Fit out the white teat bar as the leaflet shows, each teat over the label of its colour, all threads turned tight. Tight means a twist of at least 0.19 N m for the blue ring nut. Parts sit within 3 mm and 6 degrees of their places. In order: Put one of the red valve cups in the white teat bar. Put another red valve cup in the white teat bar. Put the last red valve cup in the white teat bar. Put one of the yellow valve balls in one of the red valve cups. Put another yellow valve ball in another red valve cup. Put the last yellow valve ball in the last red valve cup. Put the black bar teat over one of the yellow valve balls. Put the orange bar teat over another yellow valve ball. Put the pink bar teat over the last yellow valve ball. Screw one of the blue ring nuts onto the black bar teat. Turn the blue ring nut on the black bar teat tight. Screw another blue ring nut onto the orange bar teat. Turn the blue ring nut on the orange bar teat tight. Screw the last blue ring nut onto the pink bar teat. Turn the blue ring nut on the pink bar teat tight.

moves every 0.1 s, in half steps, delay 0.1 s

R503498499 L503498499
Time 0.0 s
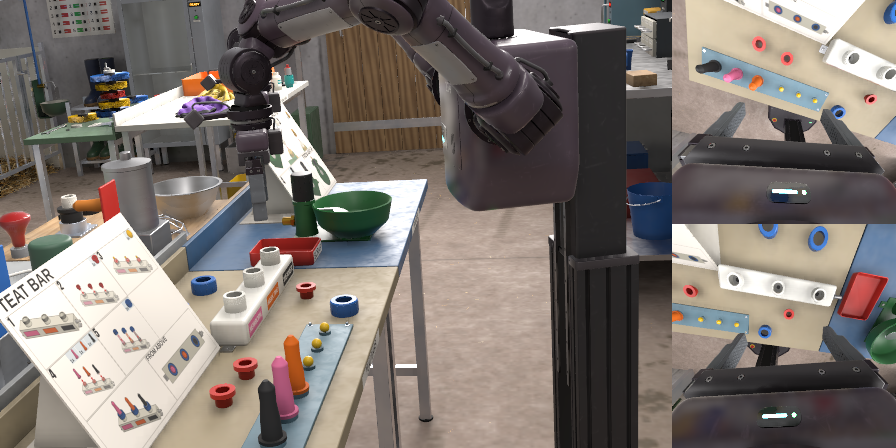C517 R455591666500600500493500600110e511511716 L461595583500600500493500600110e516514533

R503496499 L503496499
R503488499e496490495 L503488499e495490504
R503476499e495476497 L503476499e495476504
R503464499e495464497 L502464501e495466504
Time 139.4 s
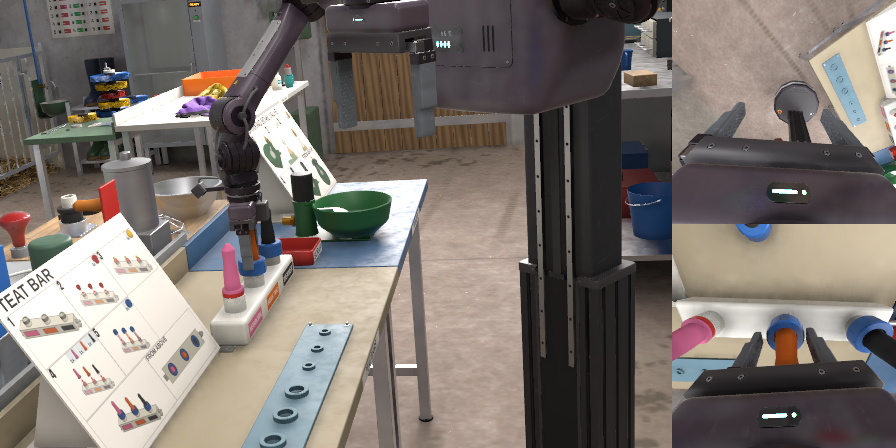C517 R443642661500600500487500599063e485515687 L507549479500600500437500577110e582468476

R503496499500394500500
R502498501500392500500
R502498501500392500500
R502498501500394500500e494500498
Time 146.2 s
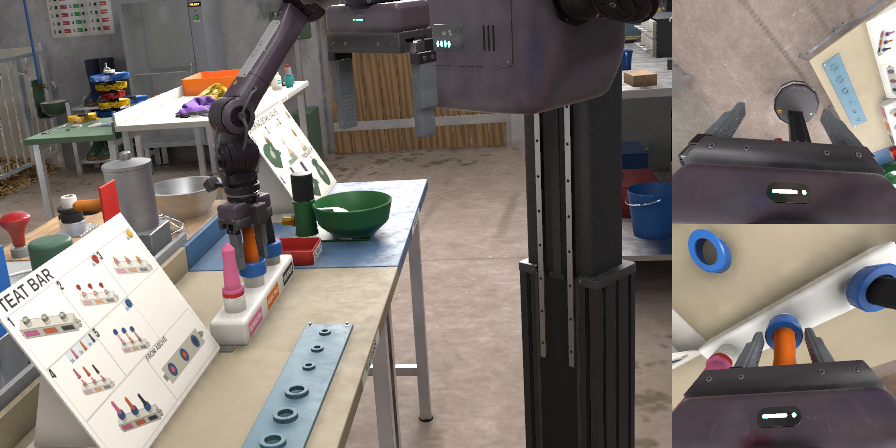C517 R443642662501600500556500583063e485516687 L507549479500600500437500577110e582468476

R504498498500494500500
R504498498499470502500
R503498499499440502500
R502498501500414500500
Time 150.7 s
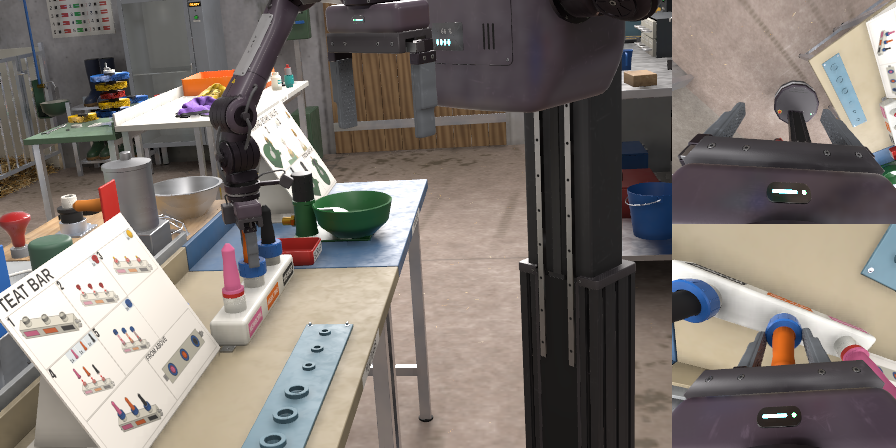C517 R444642661500600500506500400052e480510684 L507549479500600500437500577110e582468476

R502498501500606500500
R502498501502606501500
R502498501502606501500
R502498501500606500500
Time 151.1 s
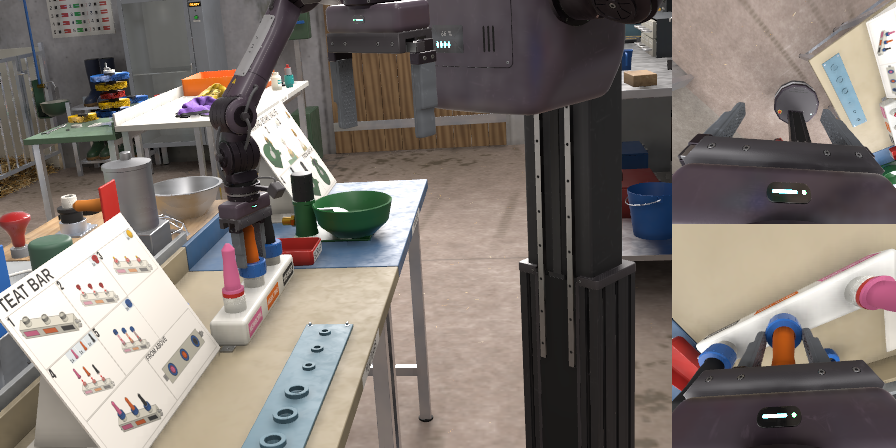C517 R444642661500600500432500426052e481511685 L507549479500600500437500577110e582468476

R502498501501606498500e504510505
R503498499501606498500
R503498499501606498500
R503498499501606498500
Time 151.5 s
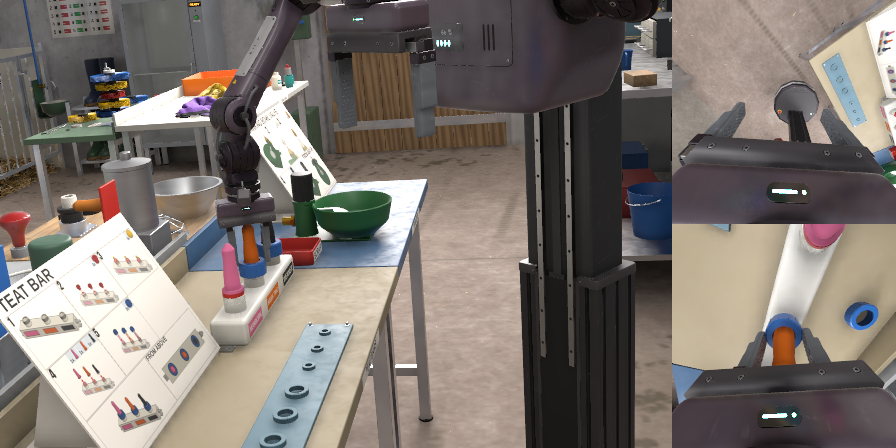C517 R444642661500600500400500498052e482512686 L507549479500600500437500577110e582468476

R503498499500606500500
R503498499500606500500
R502498501500606500500
R502498501500608500500e503510502
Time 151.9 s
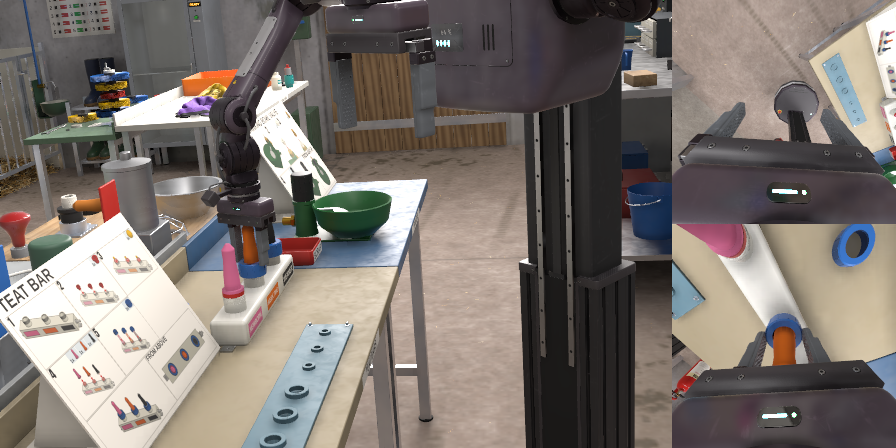C517 R444642661500600500423500564052e482513686 L507549479500600500437500577110e582468476

R502498501500608500500
R500498500500606500500
R500498500500606500500
R500498500499606502500e507510504
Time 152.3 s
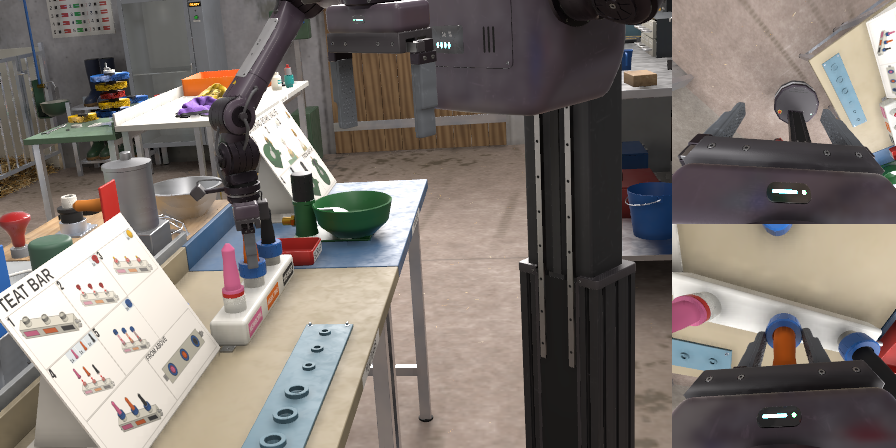C517 R444642661501600500503500600052e483514686 L507549479500600500437500577110e582468476

R500498500499596502500
R502498501500558500500
hold
hold
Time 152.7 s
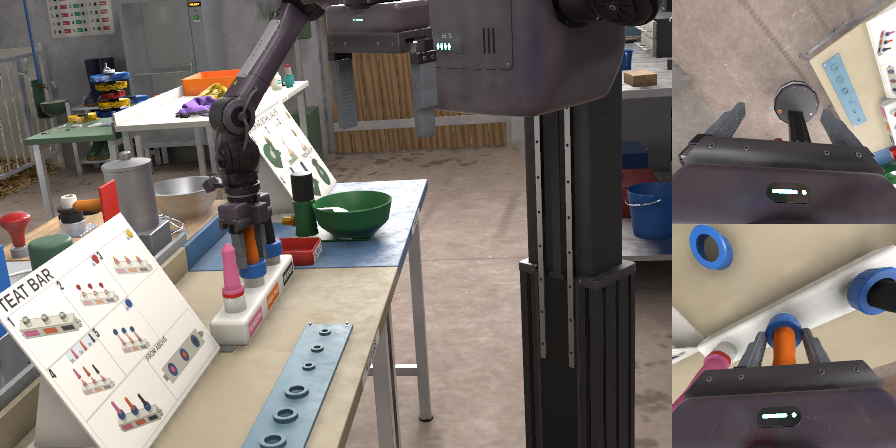C517 R444643661501600500555500584052e484515687 L507549479500600500437500577110e582469476

R502498501502500501511
hold
hold
hold
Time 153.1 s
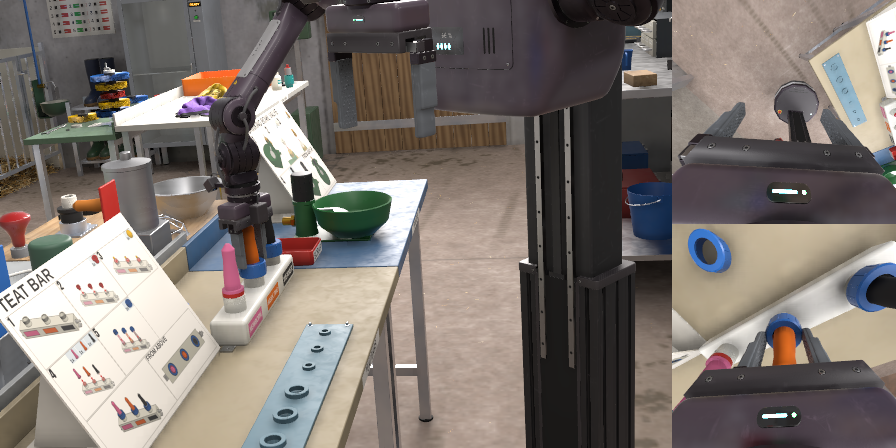C517 R444643661500600500556500583052e485515687 L507549479500600500437500577110e582469476

hold
hold
hold
R504498498499482502500
R504498498499456502500
